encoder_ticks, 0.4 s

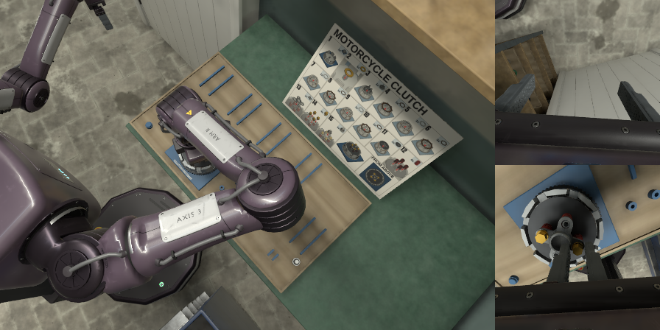R joints 104 36 -122 121 -64 -2 25, 372 -135 111, 0 0 -100, -55 -84 0, 19. L joints 25 12 8 86 17 -114 -58, 545 370 126, 0 1 -100, 50 87 0, 110. Torso joints 830. Base. Camera 221 -412 1056, 21 15 -97, 60 -80 1
3230,2458,662,3427,1319,2023,2330,19,2337,2182,2141,3026,2241,754,1387,110,830,0,0,2048

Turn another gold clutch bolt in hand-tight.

3268,2440,621,3432,1354,2039,1734,19,2338,2183,2140,3027,2241,753,1387,110,830,0,0,2048
